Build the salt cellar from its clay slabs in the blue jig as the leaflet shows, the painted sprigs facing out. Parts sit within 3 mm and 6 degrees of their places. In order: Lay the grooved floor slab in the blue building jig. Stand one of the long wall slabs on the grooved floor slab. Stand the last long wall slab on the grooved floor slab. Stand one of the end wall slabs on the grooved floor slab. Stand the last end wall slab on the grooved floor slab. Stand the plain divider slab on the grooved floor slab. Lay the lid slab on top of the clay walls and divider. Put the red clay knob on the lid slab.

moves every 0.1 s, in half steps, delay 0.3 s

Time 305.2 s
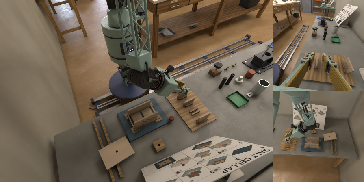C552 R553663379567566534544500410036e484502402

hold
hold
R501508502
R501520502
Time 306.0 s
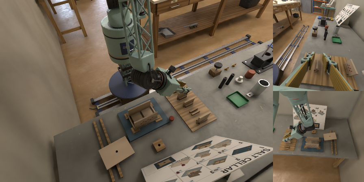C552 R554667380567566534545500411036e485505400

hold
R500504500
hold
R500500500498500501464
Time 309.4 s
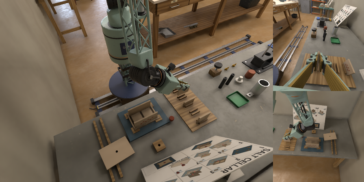C552 R552661379570565530539500408007e482499404

R458486478498540501500
R458488478501540502500
R458488478501538502500
R460488477501538502500
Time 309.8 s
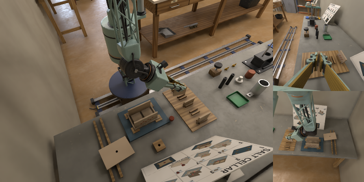C552 R545659375575565510513500401007e474493407

R460488477501540502500
R460486477500540500500
R460488477498540501500
R459486475499540503500
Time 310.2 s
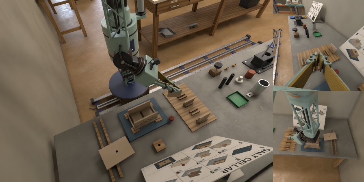C552 R536656370575565489485501401007e469487411

R458486478499542503500
R460488477501542502500
R460488477500542500500
R460488477501540502500
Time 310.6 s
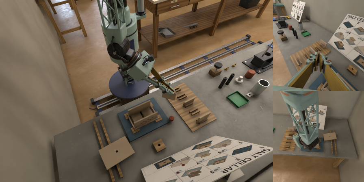C552 R528653365569565468457501410007e467483416

R458488478499540503500
R460486477499542503500
R462488476499542503500
R464492477499540503500
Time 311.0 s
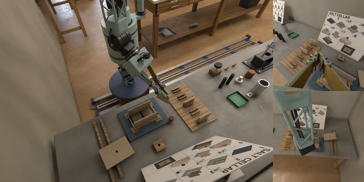C552 R519651361557566450434501425007e468479420

R466498481499536503500
R472502484499532503500
R483510488499522503500
R492516493499514503500
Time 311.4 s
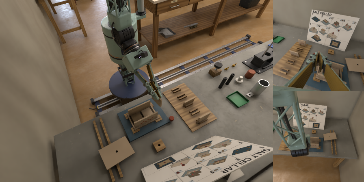C552 R510649356542566437416501446007e473477423

R498516496498508501500
R502510499
hold
hold
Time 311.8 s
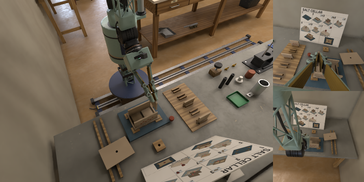C552 R508652355533566432410500456007e477479422

hold
hold
R502506499500498500500
R502512499
R502516499
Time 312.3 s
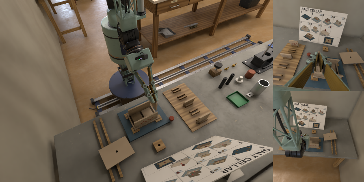C552 R508653355533566432410500456007e478479421

R500518500
R498526501
R500534500
R500538500
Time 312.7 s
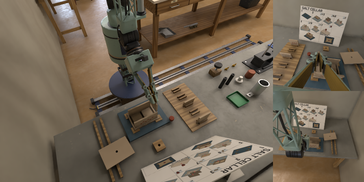C552 R508655355534566433410500455007e478482418

R501538502
R500532500
R498524501
R498518501
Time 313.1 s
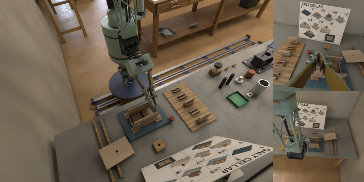C552 R508663354534566433410500455007e480489412

R500516500
R500516500
R500516500
R500514500
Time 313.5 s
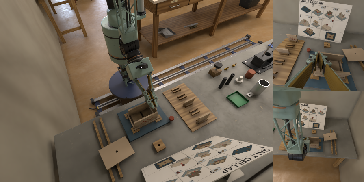C552 R508667355534566433410500455007e480494408

R500512500
hold
hold
R500500500500500500517
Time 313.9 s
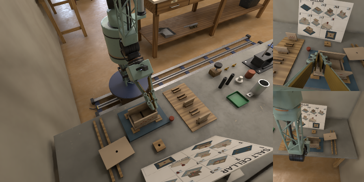C552 R508671354534566433410500455007e481497405

hold
hold
hold
hold
hold
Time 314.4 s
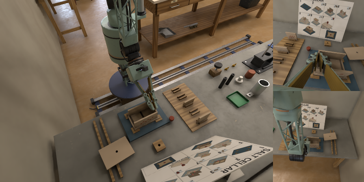C552 R508671355534566433410500455012e481497405

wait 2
R500496500
R500488500
R500476500500500500512
R506456499500504500500
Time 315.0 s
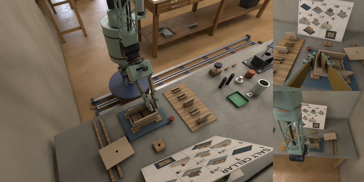C552 R508670355534566433410500455024e481497405

R514442497500508500500
R530448494500520500500
R546466489500530500500
R558484487498538501500
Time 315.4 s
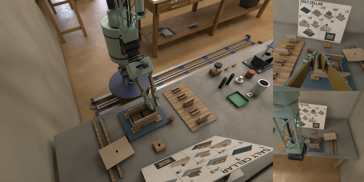C552 R509662354532565432409500458033e482489413

R558492487497540504500
R558500487497542504500
R559502489499542503500
R558502492499542503500
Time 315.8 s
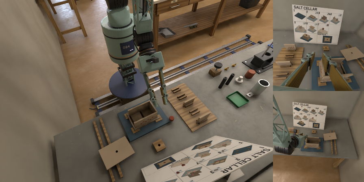C552 R519657352517565426402501479036e501485423

R557504490499540503500
R557504490497540504500
R556504488497540504500
R557504490499538503500
